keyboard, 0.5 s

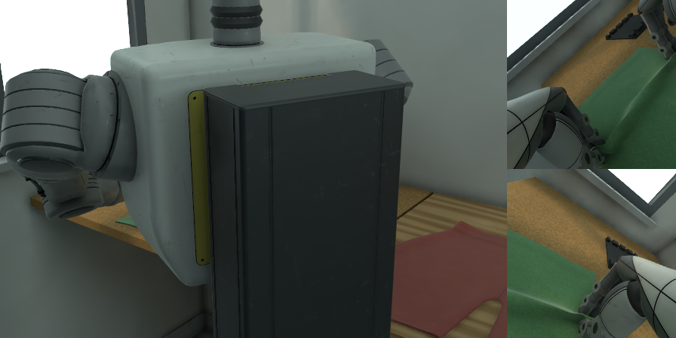R -134 654 1652, -1 100 2, -59 -2 81, 2, tips 15 31 133, 25 49 134, 6 49 134, -11 44 64. L -259 654 1486, -1 100 1, 59 2 -80, 2, tips 15 -31 134, 24 -48 133, 8 -50 135, -11 -45 62. Base. Camera 672, -1 33 94, 100 2 0

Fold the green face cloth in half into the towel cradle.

R> r70 x2 thumb 0 -1 1 index 0 1 1 middle 1 2 1 ring 0 1 -2 L> r70 x2 thumb 0 3 1 index 0 0 1 middle 0 -2 1 ring 0 -1 -1
